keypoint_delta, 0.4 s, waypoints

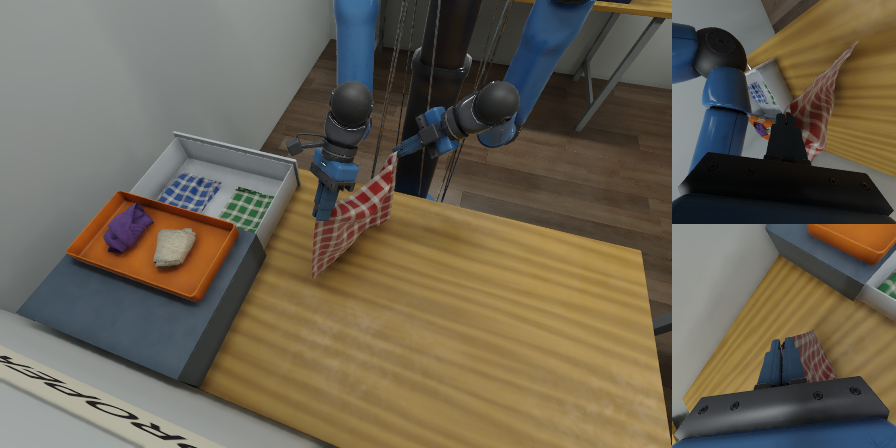R -52 564 388, -29 83 -47, -51 28 81, 6. L 129 567 561, -71 69 16, 36 55 -75, 2. Base. Camera 885, -3 84 54, 100 4 0

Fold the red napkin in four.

R500500500498501504502498496 L500500500502502497499497504 B500500500
